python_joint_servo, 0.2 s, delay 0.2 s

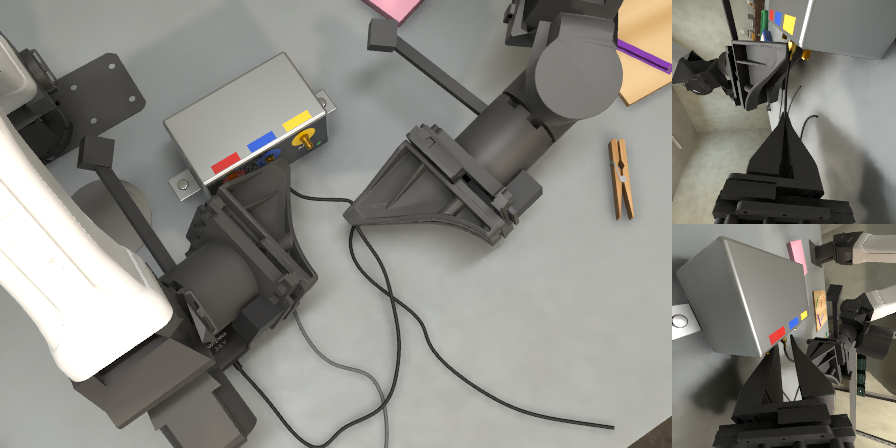R joints 3 17 131 54 27 -18, 232 -146 45, -21 88 -42, 1 43 90, 17. L joints 43 29 135 -54 54 75, 296 -104 46, 16 -95 -27, 2 27 -96, 0. Camera 459 -214 647, -26 14 -96, 54 84 -2
right.servo_j([0.049, 0.302, 2.281, 0.942, 0.472, -0.316])
right.gripper.move(0.017)
left.servo_j([0.752, 0.504, 2.348, -0.948, 0.949, 1.309])
left.gripper.move(0.000)

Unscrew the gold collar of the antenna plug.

right.servo_j([0.105, 0.201, 2.281, 0.890, 0.620, -0.114])
